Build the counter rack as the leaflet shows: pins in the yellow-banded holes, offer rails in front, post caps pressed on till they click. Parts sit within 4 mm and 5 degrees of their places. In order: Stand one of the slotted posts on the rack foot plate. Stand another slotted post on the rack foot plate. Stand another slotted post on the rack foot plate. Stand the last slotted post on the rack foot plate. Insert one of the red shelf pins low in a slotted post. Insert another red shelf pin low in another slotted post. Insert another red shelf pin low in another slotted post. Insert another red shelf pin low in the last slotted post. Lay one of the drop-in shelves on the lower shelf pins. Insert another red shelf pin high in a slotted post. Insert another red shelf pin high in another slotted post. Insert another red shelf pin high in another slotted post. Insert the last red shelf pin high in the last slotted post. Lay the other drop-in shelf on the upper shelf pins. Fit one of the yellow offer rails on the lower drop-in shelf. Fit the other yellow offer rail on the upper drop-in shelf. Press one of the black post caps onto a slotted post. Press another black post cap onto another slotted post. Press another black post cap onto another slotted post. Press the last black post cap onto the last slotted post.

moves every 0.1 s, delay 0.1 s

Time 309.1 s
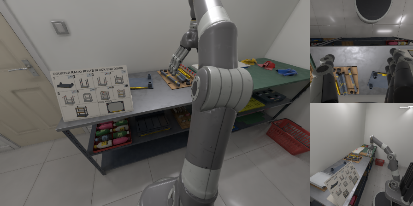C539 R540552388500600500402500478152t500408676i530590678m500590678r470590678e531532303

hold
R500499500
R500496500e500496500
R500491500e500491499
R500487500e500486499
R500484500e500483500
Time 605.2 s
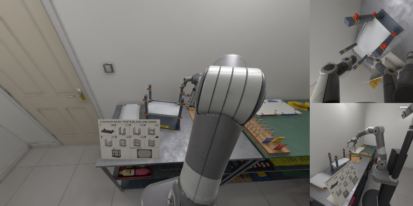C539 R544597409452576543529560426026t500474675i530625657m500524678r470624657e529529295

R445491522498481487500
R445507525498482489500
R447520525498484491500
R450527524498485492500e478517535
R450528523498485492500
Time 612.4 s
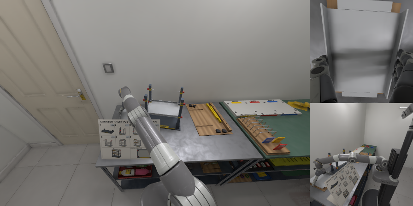C539 R433690445499599514600500505152t500396669i530603669m500604669r470605668e474603347

R499483500
R499484500
R500489500
hold
hold
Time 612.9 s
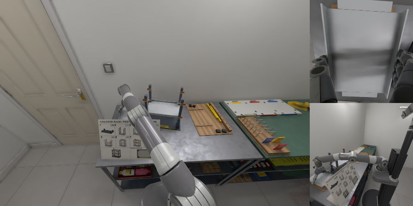C539 R433684445499599514600500505152t500396669i530604669m500604669r470605668e475600347

Rt500520509i500490505m500487506
R499496499
R498485495499500499500
R495472490498499499500
R490461482497497499500
R487456474495496498500
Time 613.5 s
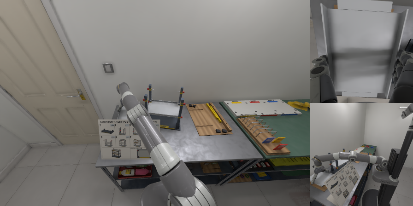C539 R431678443500599512600499505152t500396669i530603669m500604669r470605668e474598346

R485455469494496497500
R485456468495495497500
R489454470496496496500
R495451473498497493500
R504449480502498490500
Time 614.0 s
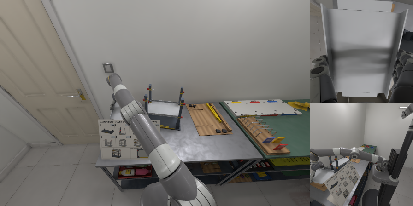C539 R424654427504600505599495514152t500396669i530603669m500604669r470605668e470586338

R513450487505500488500
R522452494509502487500
R528457501511503486500t500519509r500490505
R531461505512503486500
R533465509513503486500
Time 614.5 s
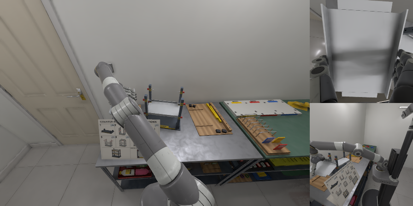C539 R432629422525595517596473511152t500396669i530603669m500604669r470605668e467573327

R537465510513503487500
R540464510512501489500
R542465509509499492500
R545467507506497495500
R547469505502493499500
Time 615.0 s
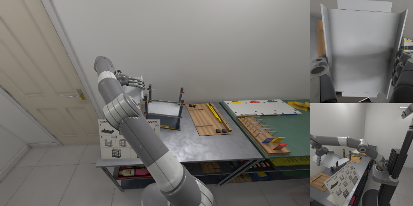C539 R453610428543583535589454500152t500396669i530603670m500604669r470605668e468561316

R547471502498490502500
R543476499495489505500
R537482499492489508500
R530486499491490508500
R527488499492490507500
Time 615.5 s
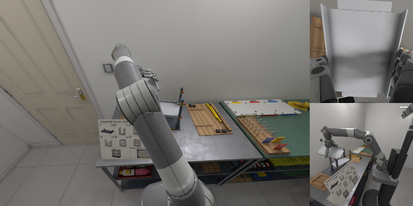C539 R476597429531587537589460519152t500396668i530603670m500604669r470605668e486544309

R523491498493490507500
R521492498494490506500
R519494499494489505500
R517496500494489505500
R516497501494489504500
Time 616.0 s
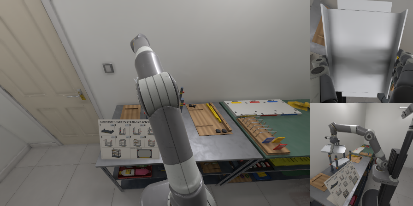C539 R488593428513595530587474542152t500396669i530603670m500604669r470605668e498540311

R516497500494488503500
R514499500495488503500
R513500501496488503500
R511502501496487503500
R510503502495486502500
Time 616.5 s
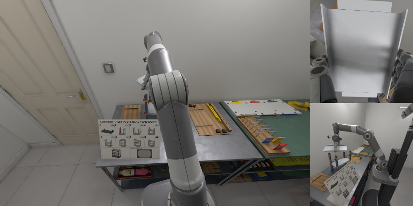C539 R496592428501598522575485564152t500396669i530603670m500604669r470605668e505540316

R509504502496485502500
R508505502497485502500
R507506502497485502500
R507507503497485501500
R506509503497484501500
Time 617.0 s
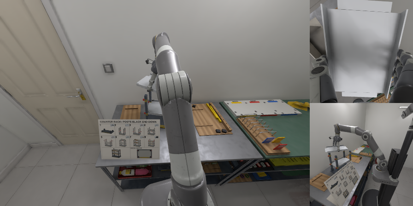C539 R500596429492599513554493584152t500396669i530603670m500604669r470605668e510544323

R506509502497484501500
R507510502497484501500
R507512503497485501500
R505515503497488501500
R503515501498492501500
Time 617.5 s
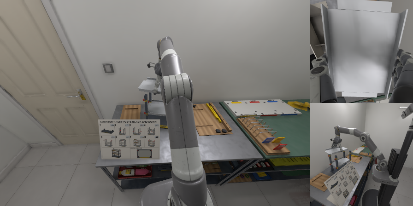C539 R504602431488599504525499597152t500396669i530603670m500604669r470605668e514549330

R502508500499496501500t500518509m500487507
R501501499
hold
hold
R507499498500500499500
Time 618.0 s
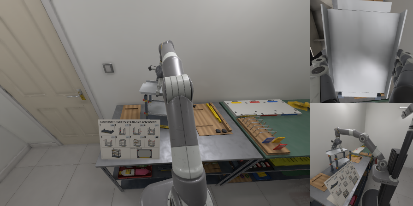C539 R505606431486599501517501599152t500395668i530603670m500604670r470604669e515550332

R516500496499500498500
R520500495498500498500
R520500496498499498500
R518500496
R516500496498500499500
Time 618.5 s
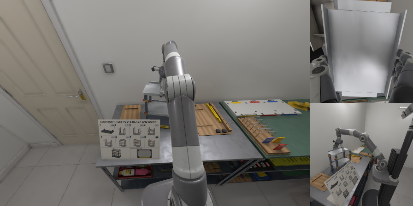C539 R512607429489599499516503599152t500395669i530602670m500603670r470604669e517550332

R510500497t500520509i500490505m500486506r500490505
R503505500t500519507m500492503r500493504
R500509501t500517506i500495503m500493503r500494503
R500511501t500517506i500495503m500493503r500494503
R501512504
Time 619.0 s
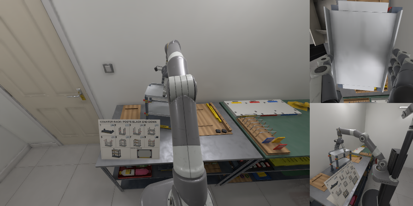C539 R516606428489599496516506599152t500408675i530596674m500596674r470596673e519551333

R501510506t500513505
R500512505t500509504i500498501m500497502r500499501
R499513503t500504502i500502499m500501500r500502499
R496512501t500501500i500505498m500504499r500505498
R493512500505500498500t500498499i500506497m500505498r500506497
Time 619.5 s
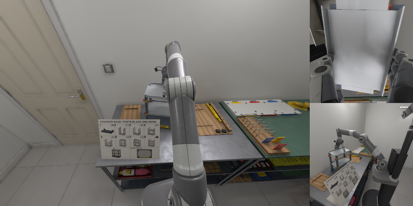C539 R516608429489599493516509598152t500407675i530593675m500593676r470593675e519553336

R493511500t500498499i500505498m500504498r500506498
R496509501t500499500i500504498m500503498r500504498
R499507504t500501500i500503498m500503498r500503498
R500506506t500505502i500501499m500501499r500500499
R500508505t500511505i500497501m500497501r500497501
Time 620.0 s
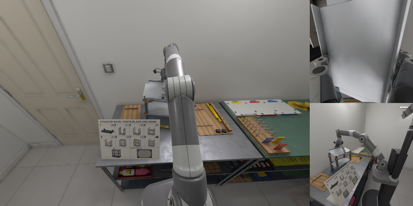C539 R514611429490599494516507598152t500396670i530600672m500599673r470601672e518552335

R500510503t500519509i500493503m500493503r500493503
R501507502t500525511i500491504m500491504r500491504
R500499501500500500500
Ri500496502m500495502r500494503
Rt500527511i500492504m500490505r500489506
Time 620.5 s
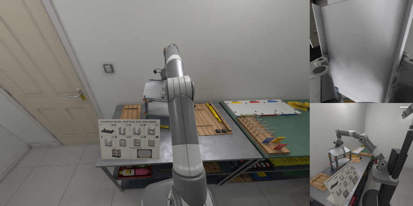C539 R515611429489599493516509598152t500400672i530593675m500593675r470596673e518554337

Ri500491505m500491505r500489506
Rt500515505i500492504
R500506503t500485493i500509497m500510496r500509497
Rt500482492m500513495r500511496
Rt500481491m500512495r500511496
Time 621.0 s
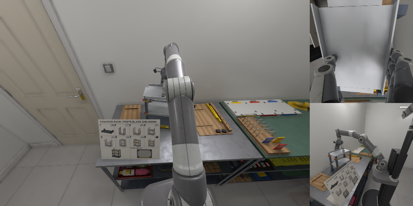C539 R515610429489599492516509598148t500415679i530585679m500586679r470588678e518554337

Rt500488493m500504498r500503498
R499502500m500499500r500499500
hold
Rt500499499
Rt500501501
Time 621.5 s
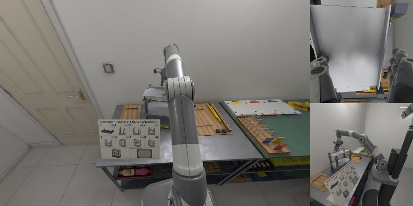C539 R515611429489599493516508598152t500396669i530595675m500596675r470596675e518553336

Rt500502502
Rt500504502
R499502500t500504503
Rt500505503
Rt500505503
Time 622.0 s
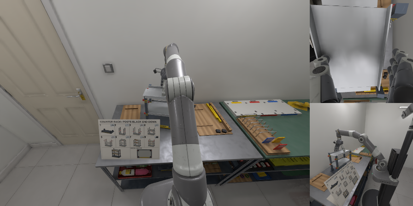C539 R515611429489599494516508598152t500398670i530595675m500596675r470596675e518553336

Rt500506503
Rt500506503
hold
Rt500505503
hold
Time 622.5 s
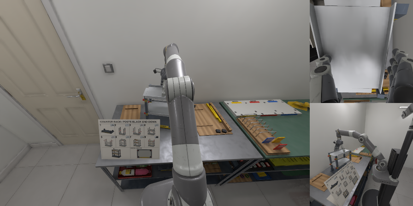C539 R515611429489599493516508598152t500401672i530595675m500596675r470596675e518553336

Rt500504502
hold
hold
hold
R499502496
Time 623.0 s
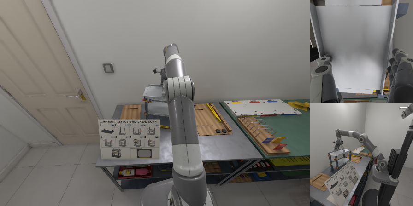C539 R515611429489599493516508598152t500403674i530595675m500596675r470596675e518553336

R499502492
R499502489t500502501
R499502489
R498502490t500499500
R498502490
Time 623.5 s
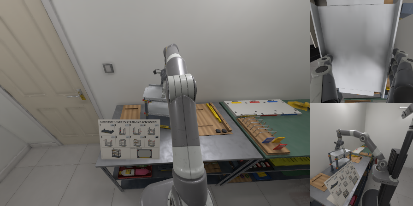C539 R514611425489599494516508598152t500405674i530595675m500596675r470596675e518549331

Rt500499499
Rt500499499
R500502500
Rt500498499
hold
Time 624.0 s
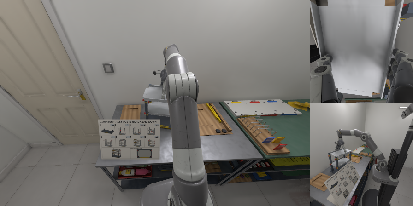C539 R514611422489599494516508598152t500403673i530595675m500596675r470596675e517546328

R499501495
R499501491
R499501489
R499501490t500498499
R499501490
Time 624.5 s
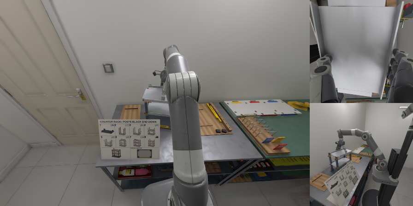C539 R514611419489599494516508598152t500403673i530595675m500596675r470596675e517544325

R499500489
R499499489
R499499490
hold
R500500498
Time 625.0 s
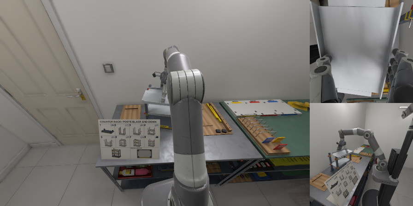C539 R513611414489599494516507598152t500402673i530595675m500596675r470596675e517540319

hold
hold
R500498500
R500497501
R501496501
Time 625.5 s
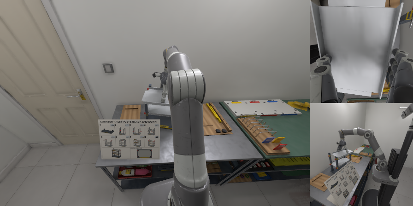C539 R513611413490599494516507598152t500402673i530595675m500596675r470596675e517540319

R501496501
Rt500500501
hold
Rt500501500
Rt500501500
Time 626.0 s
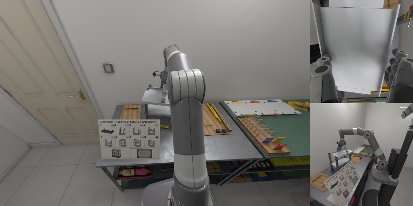C539 R513610414490599495516507598152t500401673i530595675m500596675r470596675e517540319

hold
hold
R500494499
R500487499
R500485500
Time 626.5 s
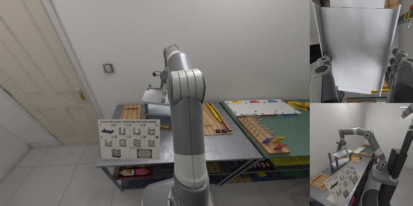C539 R513609414490599495516507598152t500403673i530595675m500596675r470596675e517540319

R500486500t500495497i500504497m500504497r500504497
R500486500t500487491i500513491m500512491r500512491
R499485498501500500500t500483488i500515490m500515490r500515490
R498488494502501501500i500513491m500514491r500513491
R497491490504501502500t500492493
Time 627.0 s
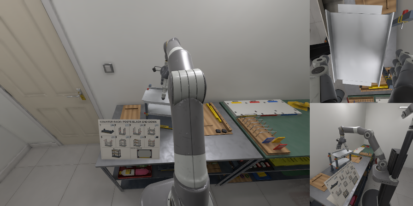C539 R513601413490599495516506599152t500393667i530605669m500605669r470605668e518539318

R498495489505501502500i500504497
R498497489504501502500
Rm500500499
R499500499
R499500500500500500500
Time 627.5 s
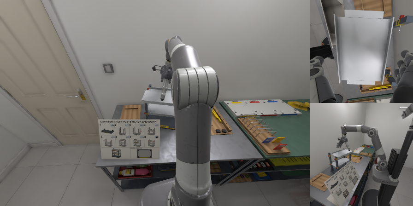C539 R512598409486599502518500598152t500386660i530613663m500613664r470612663e519534309

hold
hold
hold
hold
R501512502500499500500
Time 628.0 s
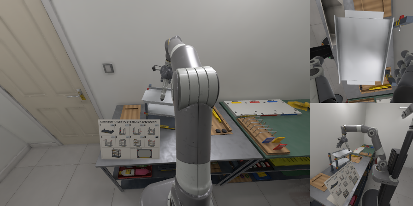C539 R512598409486599502518500598152t500386660i530613663m500612663r470612663e519534308

R501523503
R500525503
R500520502
R500516500
R500514500
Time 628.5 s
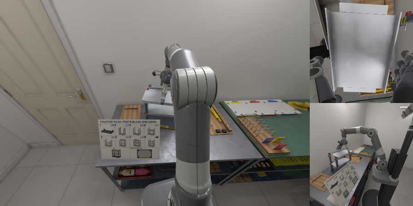C539 R512607410486599502517500599152t500386660i530613663m500612663r470612663e519535310

R500509500
hold
hold
Rt500503502i500497502m500495503r500496503
Rt500510508i500489508m500488509r500488509
